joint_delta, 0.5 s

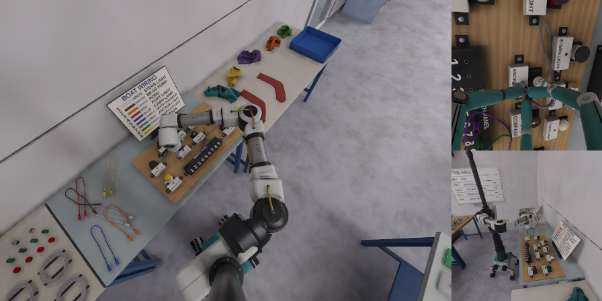R joints 91 36 -96 95 -110 79 -102, 610 -106 161, 34 -8 -94, 90 -26 35, 8, tips 0 -13 199, 8 4 199, -8 4 199. Torso joints 450. Base. Camera 33 -43 1104, 38 -27 -89, -59 -81 0

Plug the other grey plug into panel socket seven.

R482759457680346300323493t500500500i493499498m506500498 B500500500
